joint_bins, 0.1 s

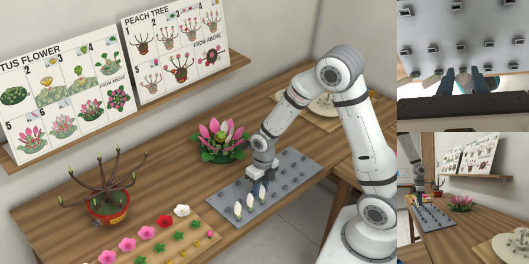R joints 8 25 131 1 26 10, 433 -51 52, -5 2 -100, -32 -95 0, 31. Torso joints 453. Camera 59 990 1188, 40 -67 -63, -86 -52 1

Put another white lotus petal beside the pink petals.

128 125 127 128 132 128 66 128
